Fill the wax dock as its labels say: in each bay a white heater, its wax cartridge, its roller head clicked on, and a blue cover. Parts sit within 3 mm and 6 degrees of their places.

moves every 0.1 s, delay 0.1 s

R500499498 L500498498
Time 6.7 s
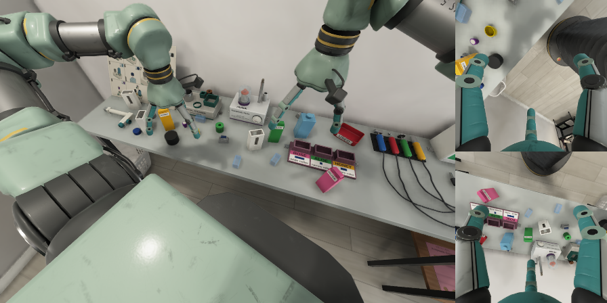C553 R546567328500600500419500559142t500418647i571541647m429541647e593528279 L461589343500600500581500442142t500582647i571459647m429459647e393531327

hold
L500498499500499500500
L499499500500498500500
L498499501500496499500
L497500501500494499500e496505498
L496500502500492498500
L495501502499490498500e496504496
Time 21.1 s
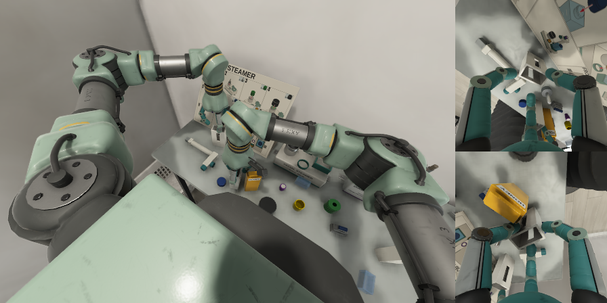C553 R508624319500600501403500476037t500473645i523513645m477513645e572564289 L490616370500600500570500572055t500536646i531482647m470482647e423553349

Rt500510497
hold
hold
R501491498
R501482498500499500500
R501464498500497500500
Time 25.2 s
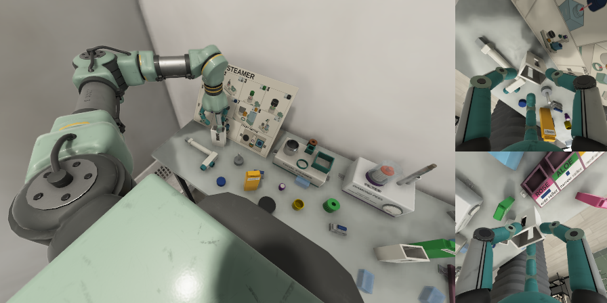C553 R656598237498600502470501405035t500474646i521512645m477513646e632545170 L490616371500600500570500572055t500536646i531482647m470482647e422553350

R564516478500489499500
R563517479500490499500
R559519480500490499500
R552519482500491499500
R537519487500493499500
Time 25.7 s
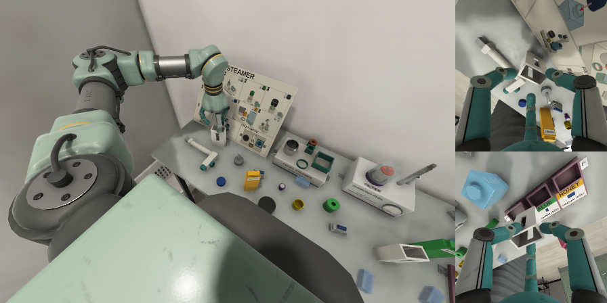C553 R685608227498600501486501401035t500474646i521512645m477513646e634546178 L490616371500600500570500572055t500536646i531482647m470482647e422553350

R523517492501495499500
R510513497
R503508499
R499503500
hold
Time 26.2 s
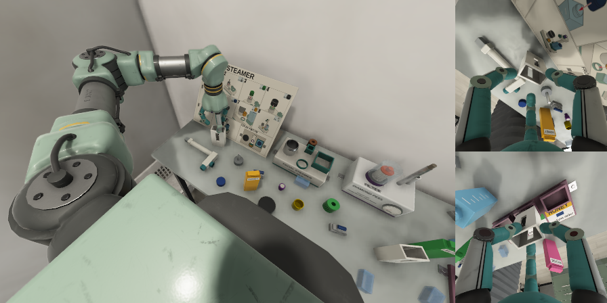C553 R691613225498600502490502400035t500474646i521512645m477513646e635548182 L490616370500600500570500572055t500536646i531482647m470482647e422553350

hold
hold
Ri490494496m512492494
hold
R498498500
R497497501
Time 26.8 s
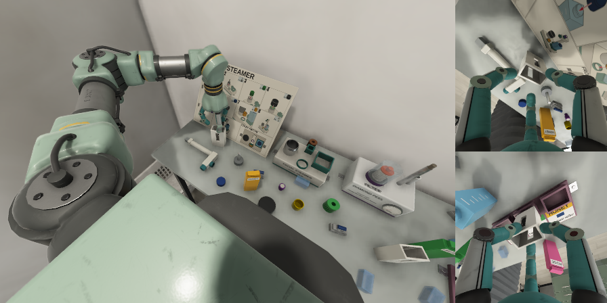C553 R691614225498600502490502400035t500474646i522512645m478513646e635548182 L490616370500600500570500572055t500536646i531482647m470482647e422553350

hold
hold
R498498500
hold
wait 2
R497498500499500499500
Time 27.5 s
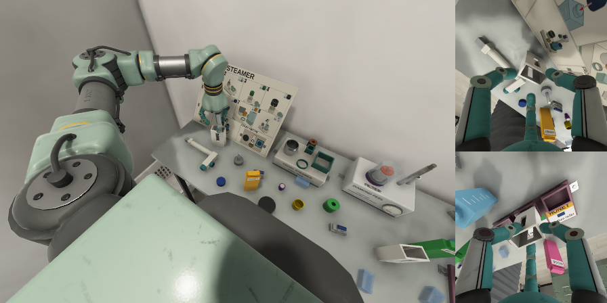C553 R691614225498600502490502400035t500474646i522512645m478513646e635548182 L490616370500600500570500572055t500536646i531482647m470482647e422553350

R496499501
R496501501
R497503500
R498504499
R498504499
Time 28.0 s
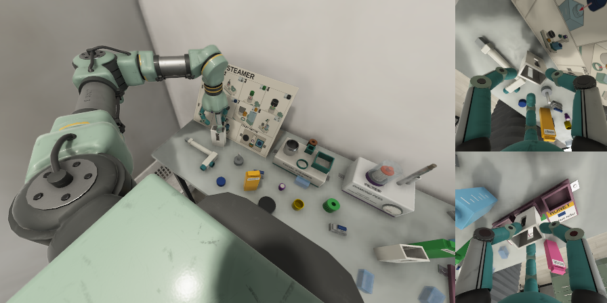C553 R690615226499600501490501400035t500474646i522512645m478513646e635549182 L490616370500600500570500572055t500536646i531482647m470482647e422553350

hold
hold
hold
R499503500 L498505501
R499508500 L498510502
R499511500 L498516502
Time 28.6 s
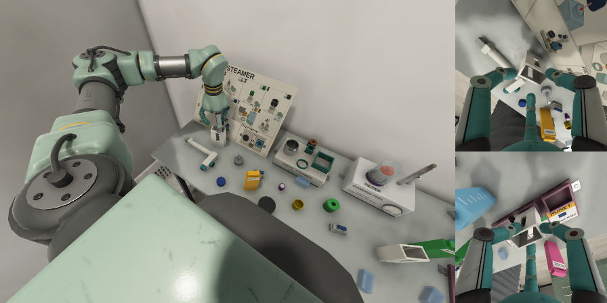C553 R690617226499600501490501400035t500474646i522512645m478513646e635549182 L490618371500600500570500572055t500536646i531482647m470482647e422554350

R499511500t500507498i492496497m508494496 L498517500t500497500i496502500m504503500
R498507500t500502499i497499499m503498499 L498515499t500489500i490506500m509506500
R498504500t500499500i501500500m499500500 L499510499t500491500i493504500m504502500
R498500500500500500500t500498500i502501500m499501500 L499505499t500497499i495503498m506503498
Rt500497500i503502500m498502500 Lt500495498i492505497m510505496
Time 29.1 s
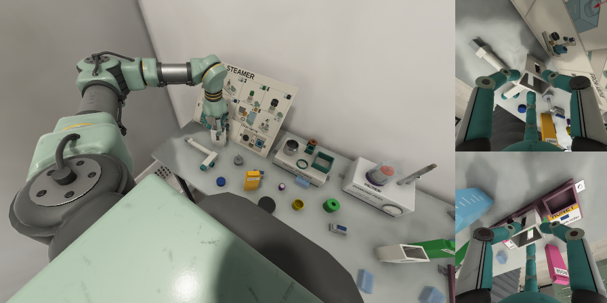C553 R690621226499600501490501400038t500472646i523513646m476513646e635551182 L489623371500600500570500572040t500527646i524486647m475486647e422556350

Rt500496500i504502500m497502500 Lt500493497i490506496m512507495
R499499499t500494500i506504500m495503500 L499500500t500492497i489506496
Ri506503501m495503501 Lt500492497m511507496
Ri504503501
hold
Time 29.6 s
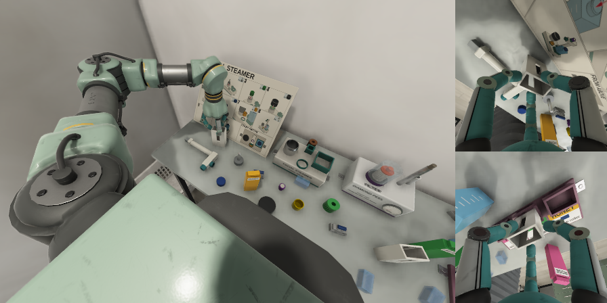C553 R690621226499600501490501400052t500465646i529516646m471517646e635551183 L489624371500600500570500572036t500527645i523487645m478487646e422556350

Ri501501500m499501500
R498494500 L499496500
R499487500 L499490500
R494477506500503500500 L503479496501501500500
R485468517500508499500 L510467490501503500500
R474463530499513499500 L521460482500506500500
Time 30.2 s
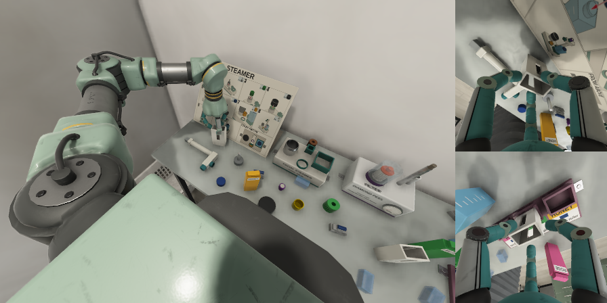C553 R690617227499600501489500401054t500465646i531518646m470518647e635549182 L490620371500600500570500571036t500527645i522487645m478487646e422554350

R466461540499517499500e501483510 L532460474500508500500
R464464543500518500500i499499500m502499500 L540465468500509500500m510508495
R466469541500518500500t500504499i494497498m506496498 L545470464500510500500
R472476533500514500500t500500501i499499500m501499500 L547474462499510500500
R479483524500509500500t500504500i494497499m505497499 L548476460499510500500
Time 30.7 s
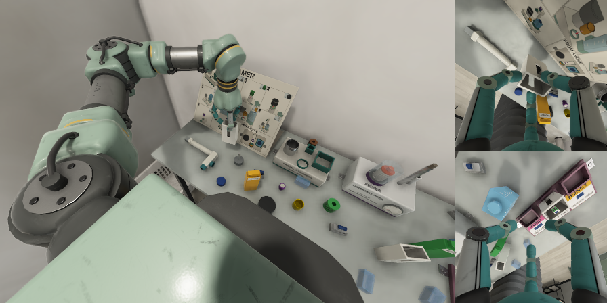C553 R676601244500600500463500407048t500467646i527516645m473516646e636543185 L507604357500600501579500561036t500527645i522488645m477488646e437548355

R487489514t500501501i500500501m499500501 L548478460500509500500
R493494506t500503499i497498499m504498499 L548478460500509500500
Rt500500501i502501501m498501501 L548478460500510499500
L548478461499510499500
Rt500499501 L545480463499509499500
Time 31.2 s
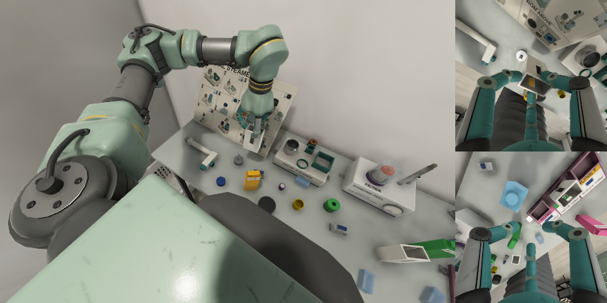C553 R673599248500600500460500408045t500468647i526515646m474515646e636542187 L526596342500600500586500550036t500527645i522488645m477488646e460543357

L539482468500508500500
L530486474500506500500
L521489482
L512493489
hold
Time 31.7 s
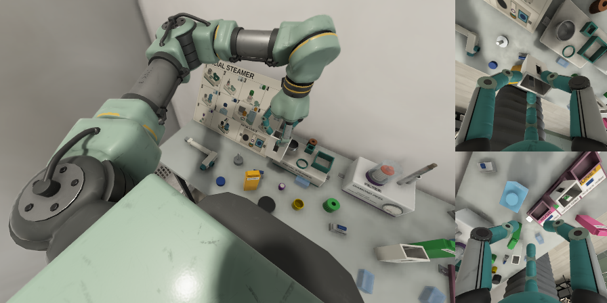C553 R672599248500600500460500408048t500468647i528516647m472516647e636542187 L540590330500600500591500542036t500527645i522488645m477488646e475539356

L500498498
hold
hold
hold
Li491506496
L498499500
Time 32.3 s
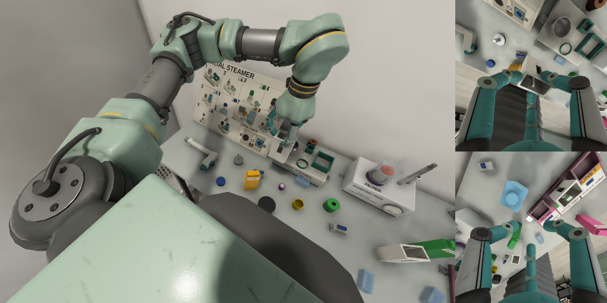C553 R673599248500600500460500408048t500468647i528516647m472516647e636542187 L541589330500600500591500542036t500527645i522488645m477488646e476539355

L497499501
L496499501
hold
hold
hold
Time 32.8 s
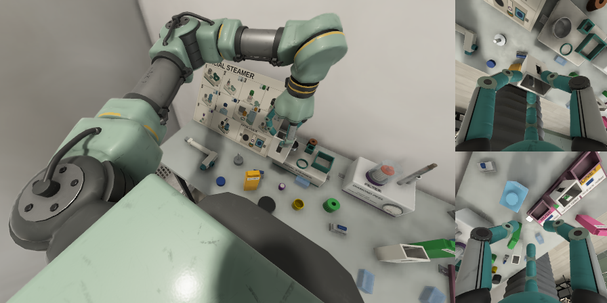C553 R673599248500600500460500408048t500468647i528516647m472516647e636542187 L541590330500600500591500542036t500527645i522488645m478488646e475539355

hold
B500498500
B499493500
B499486500
B498480500
B498473500
B497467500
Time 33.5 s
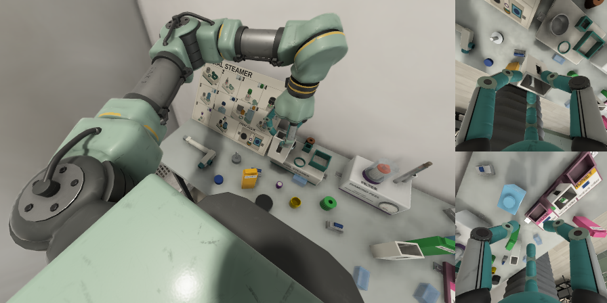C553 R673598248500600500460500408048t500468647i528516647m472516647e637542186 L541590330500600500591500542036t500527645i522488645m478488646e476539355

Lm510509495 B497462500
B496458500
B496453500
L499499499 B495448500
B495444500
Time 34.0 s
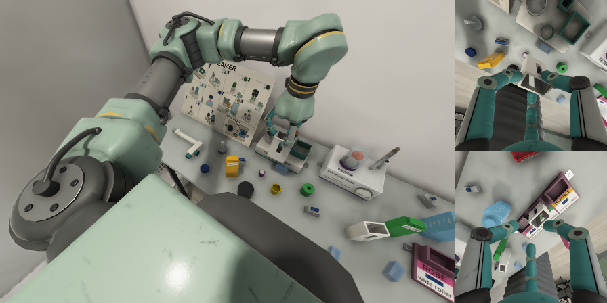C553 R673598248500600500460500408048t500468647i528516647m472516647e638542185 L541590330500600500591500542036t500527645i522488645m477489646e478539353

Lt500491497i492506497m510508495 B495441500
B495438499
B494436499
B494434500
B494433500
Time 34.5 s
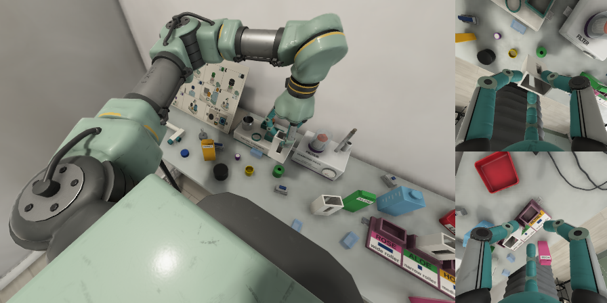C553 R673599248500600500460500408048t500468647i528516647m472516647e636542187 L541590330500600500591500542036t500528646i522489645m477489646e476539355

B494433500
B494434500
B495435500
B495436500
B495438500
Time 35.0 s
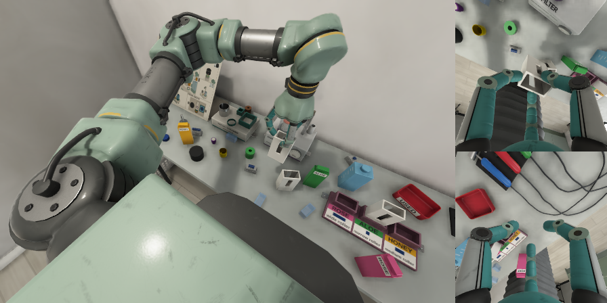C553 R672599249500600500460500408048t500468647i528516647m472516647e638542185 L541590330500600500591500542036t500528646i522489645m477489646e478539354

B495441500
B495445499
B495449499
B495453500
B496458500
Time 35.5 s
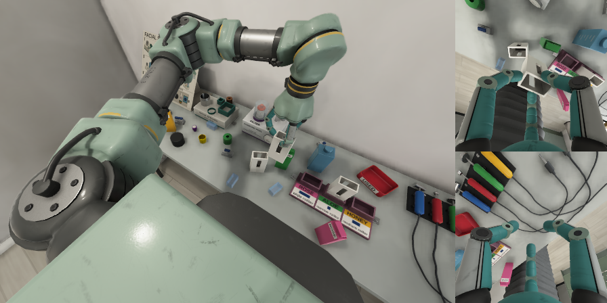C553 R672599249500600500460500408048t500468647i528516647m472516647e637542186 L540590330500600500591500542036t500528646i522489645m477489646e476539354

B497463500
B498468500
B498474500
B498481500
B499487500
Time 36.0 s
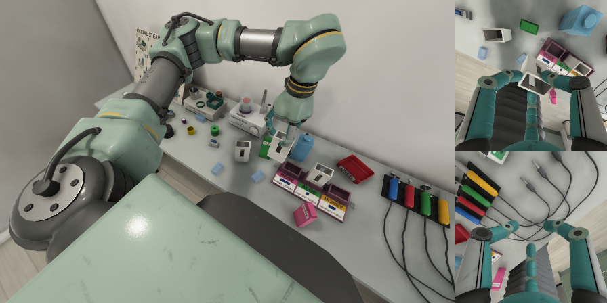C553 R672599249500600500460500408048t500468647i528516647m472516647e635542187 L540590330500600500591500542036t500528646i522489645m477489646e475539356

B499493500
hold
hold
hold
hold
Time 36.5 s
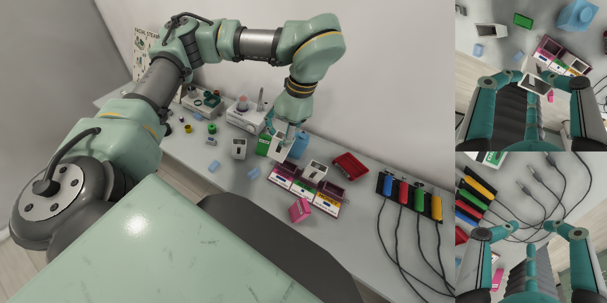C553 R672598249500600500460500408048t500468647i528516647m472516647e636542187 L540590330500600500591500542036t500528646i522489645m477489646e475539356

hold
hold
hold
hold
hold
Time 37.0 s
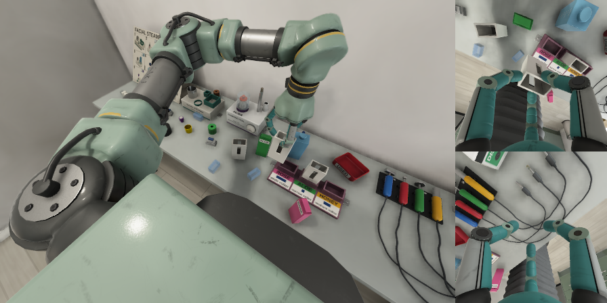C553 R672599248500600500460500408048t500468647i528516647m472516647e636542187 L541590330500600500591500542036t500528646i522489645m477489646e475539356

hold
hold
hold
L504503501
L511510503
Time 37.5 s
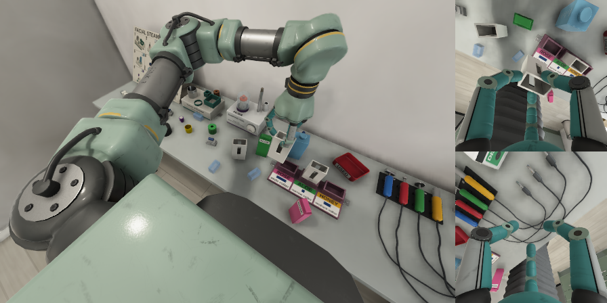C553 R673599248500600500460500408048t500468647i528516647m472516647e636542187 L541590330500600500591500542036t500528646i522489645m477489646e476539355

L523521507
L533531510
L539538511500500499500
L538541511i493506497
L528536508
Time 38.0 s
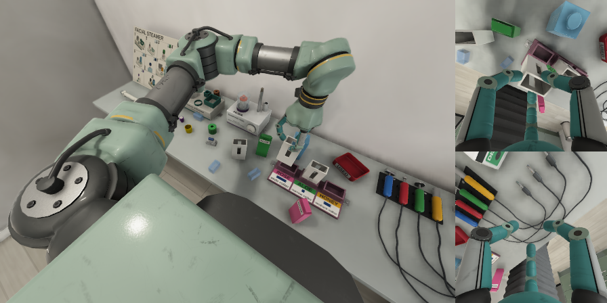C553 R672599248500600500460500408048t500468647i528516647m472516647e636542187 L556605334500600500591500542036t500528646i523489645m477489646e486547353

L517529505
L507518502
L501511500
hold
hold
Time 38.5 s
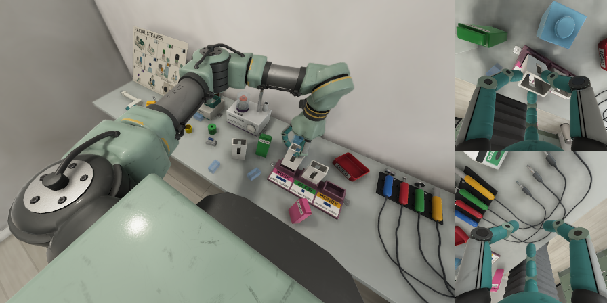C553 R672599248500600500460500408048t500468647i528516647m472516647e636542187 L559612335501600500591500542036t500528646i523489645m477489646e490552352

hold
hold
L498500499
L497502499
L496504499
L497505500
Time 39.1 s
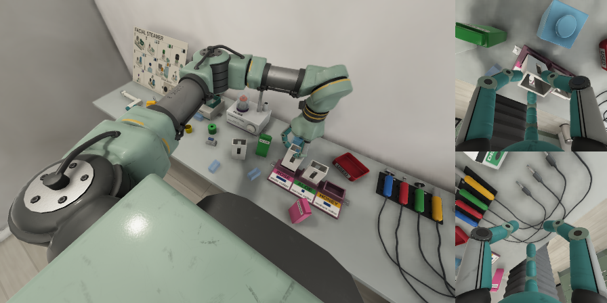C553 R672599248500600500460500408048t500468647i528516647m472516647e636542187 L559613335501600500591499542036t500528646i523489645m477489646e490553352

L498505500
L499506500
L499505499
Lt500490496i493505497m509508496
hold
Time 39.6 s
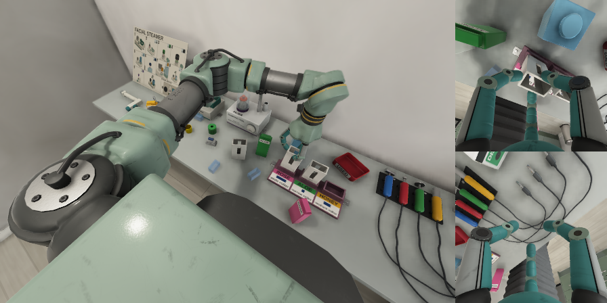C553 R672599248500600500460500408048t500468647i528516647m472516647e636542187 L559616335501600500591499542036t500528646i523489645m477489646e490555352

hold
L498504500
L498509500
L498512500
L498511500t500492498i495504498m507506497
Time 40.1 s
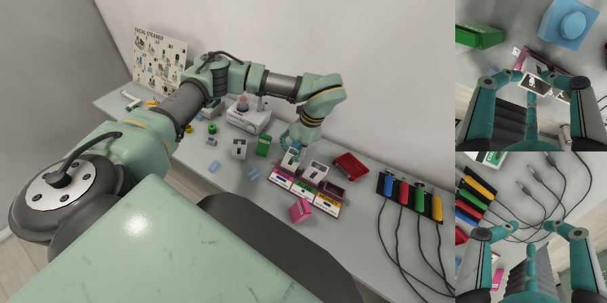C553 R672599248500600500460500408048t500468647i528516647m472516647e636542187 L559618335501600500591500542036t500527645i523489645m477489646e490556352

L499508499t500497499i498501499m502502499
L499504499t500501500i501500500m499500500
Lt500502500i502499500m498499500
Lt500503500i503499500m497499500
Lt500504500i504498500m496498500
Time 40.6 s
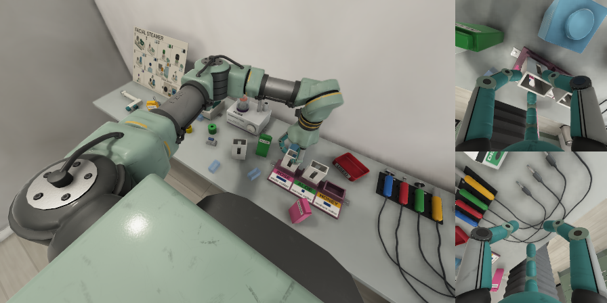C553 R672599248500600500460500408048t500468647i528516647m472516647e636542187 L559620335501600500591499542041t500530646i525488646m475487646e490558351

Lt500506500i505496500m494496500
Lt500504501i505496501
Lm497497501
R495498502 L498495500i502498501
R491498507 L498489500
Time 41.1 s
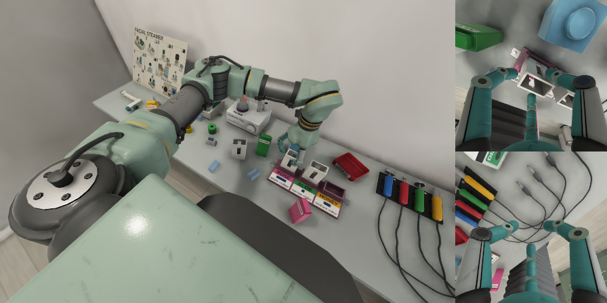C553 R672599249500600500460500408048t500468647i528516647m472516647e636542187 L559621335501600500591499542054t500535647i530483647m469483647e490558351

R482498517 L490481501501502500500m500499500
R471498529 L475475503501505500500
R461498540 L457474506500509500500
R454498547 L443477509500511500500
R451498550 L436480510499513500500e442488512
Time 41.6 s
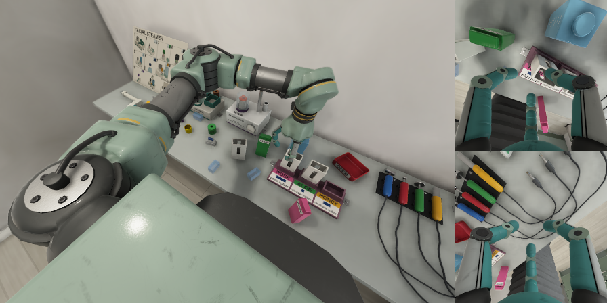C553 R661599261500600500460500408048t500468647i528516647m472516647e636541194 L548612337501600501594499534054t500535647i530483647m469482647e479551355

R450498551 L433483510500514500500e437489509
R451499550 L433485509499514500500e437491505
R452499550 L433486509500514501500
R452499550 L433486509500514501500
R451499549 L433486509500514501500
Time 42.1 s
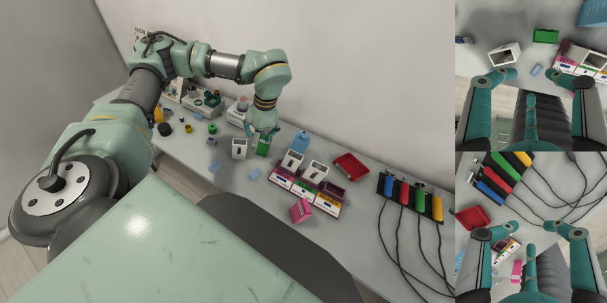C553 R641599283500600500460500408048t500468647i528516647m472516647e637542212 L520606341501600500599499515054t500535647i530483647m469482647e451547357

R450499548 L433486509500514501500
R449499548 L433486509499514501500
R447501546 L437487508500513501500
R447502545 L444488507500511501500
R446503543 L455491505500509501500
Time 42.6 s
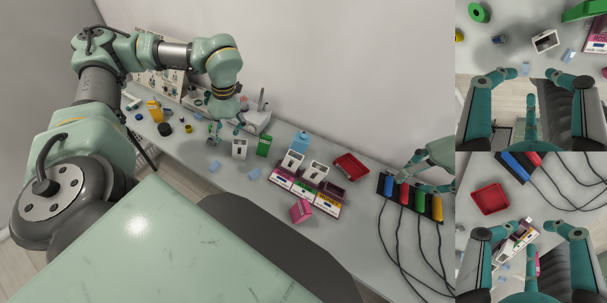C553 R620599303500600500460500408048t500468647i528516647m472516647e632542233 L494600345500600500600500495054t500535647i530483647m469482647e423543350

R446504542 L469493504
R444505539 L481495502
R443506538
R442506536 L497498499500500500500
R442506534
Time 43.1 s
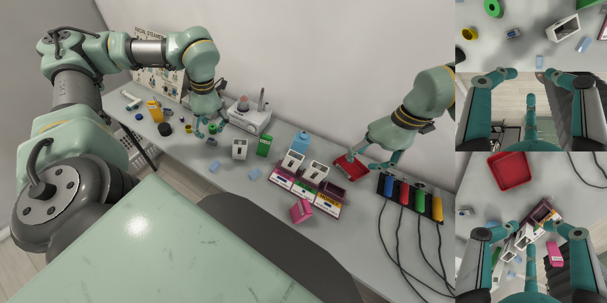C553 R597602321501600500460500408048t500468647i528516647m472516647e621544255 L485599347500600500600500490054t500535647i530483647m469482647e415542346

R441507532
R440508531
R439509530
R439509530
R439509530e449512539 Le501500501
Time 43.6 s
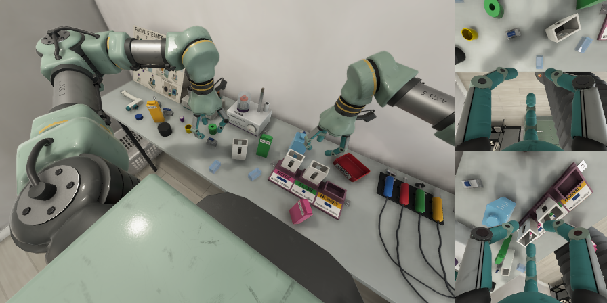C553 R572606335501600500460500408048t500468647i528516647m472516647e605547273 L485599347500600500600500490054t500535647i530483647m469482647e415542346

R439508530
R440508529
R442508528
R448507525
R457506520
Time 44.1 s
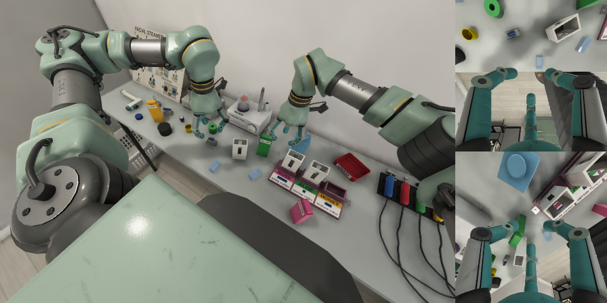C553 R545610349501600500460500408048t500468647i528516647m472516647e582550287 L485599346500600500600500490054t500535647i530483647m469482647e415542345

R469503514
R481502507
R491500503
hold
hold
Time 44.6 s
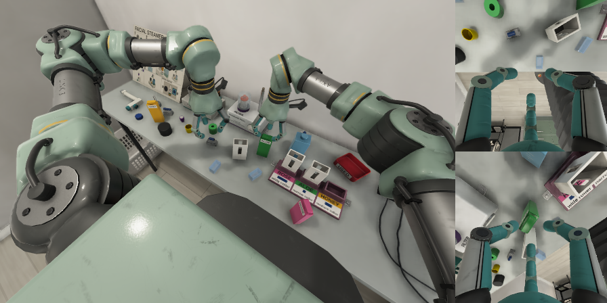C553 R538611353501600500460500408048t500468647i528516647m472516647e572550290 L485598346500600500600500490054t500535647i530483647m469482647e415542346

hold
hold
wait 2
R502499497 L501498498
R502499496 L502498497
hold
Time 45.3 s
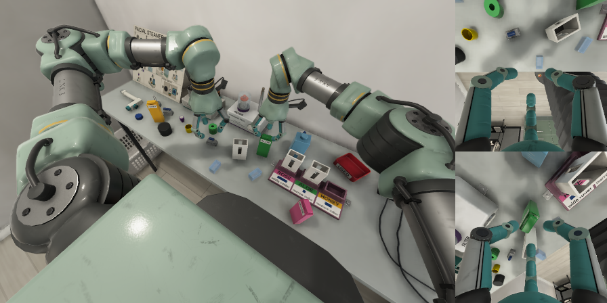C553 R539611353501600500460500408048t500468647i528516647m472516647e572550290 L486598346500600500600500490054t500535647i530483647m469482647e416542346

hold
hold
hold
R500506498
R501514498500500501500
R501521498
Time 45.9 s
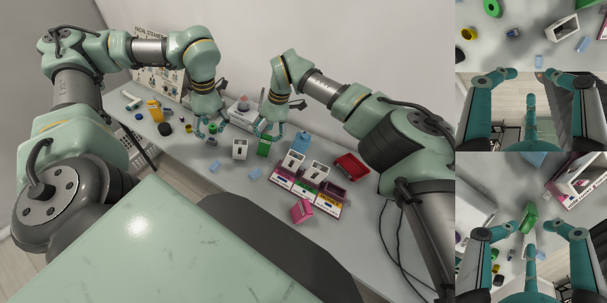C553 R538613353500600500460500408048t500468647i528516647m472516647e572552290 L486598346500600500600500490054t500535647i530483647m469482647e416542346

R501522498t500506500i496498500m504498500
R500519498500500500500t500513500i490494500m511494500
R500514498i490494500m511494500
R500507498t500503499i497498499m503498499
Rt500506496i493495496m506495496
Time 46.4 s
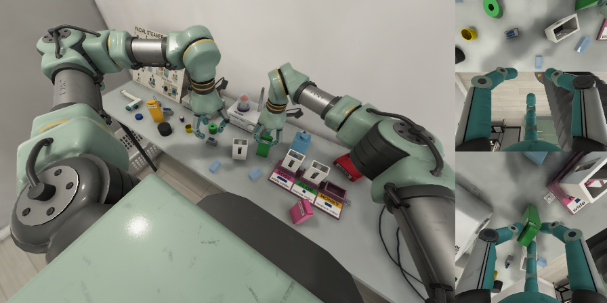C553 R539620353500600500460500408032t500476647i520513647m480513647e572557290 L486598346500600500600500490054t500535647i530483647m469482647e416542346

Rt500512493i487491492m512490492
Rt500515493i485489492m515489491
Rt500515494m515489492
Rt500515494i488488493m513489493
Ri490488494m511489494
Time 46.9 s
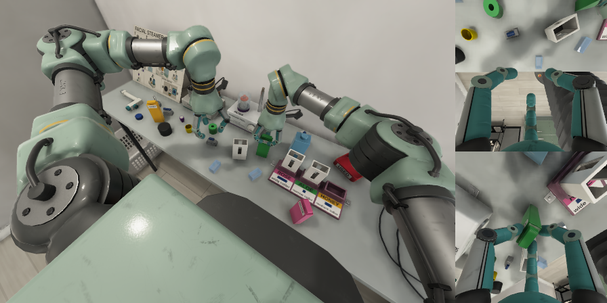C553 R539621353500600500460500408026t500477646i516512644m484512644e572557290 L486598346500600500600500490054t500535647i530483647m469482647e416542346

hold
R501496498
R501490498t500515494i491488494m510488494
R501478498 L503500500
R501462497500502500500i487491493m513491493 L509503500
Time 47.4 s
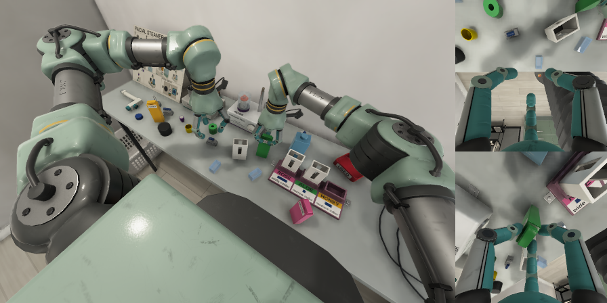C553 R539617353500600500460500408026t500476646i517511644m484511644e572555290 L486599346500600500600500490054t500535647i530483647m469482647e416542346

R504448494501503500500 L520509501
R508439491501504500500e511466497 L533517503
R516439485501505500500 L545524506
R525443479501505499500 L553529508
R534453472501505499500 L553529508
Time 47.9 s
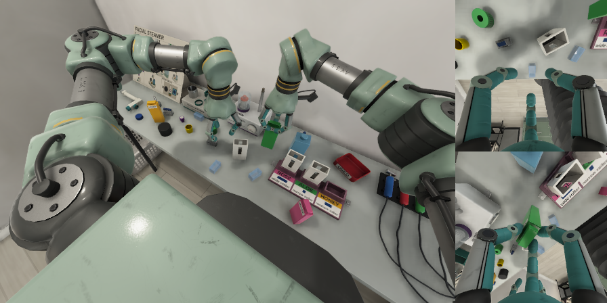C553 R543597349500600501455501411023t500477646i514512644m487512644e580542287 L500607349500600500600500490054t500535647i530483647m469482647e430545352

R541465465501505499500 L549526507
R546475460500506500500 L539520505
R548482457500506500500 L527514502
R550487457500505500500 L516508500
R550493457501505499500i491490494m509489494
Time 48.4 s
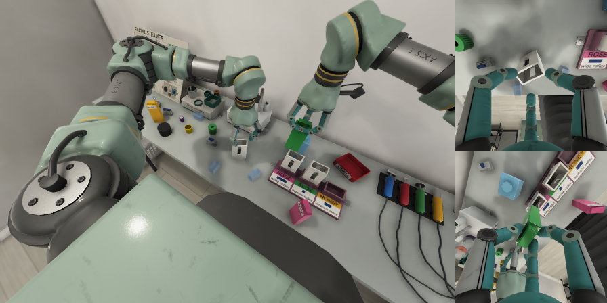C553 R564586332501600503448503415023t500477646i514512644m487512644e601535274 L515616351500600500600500490054t500535647i530483647m469482647e445550356

R547498459501505499500e545506461
R543504463501505499500 L500499499
R533509472
R521513482500502500500
R510513491 L500498499
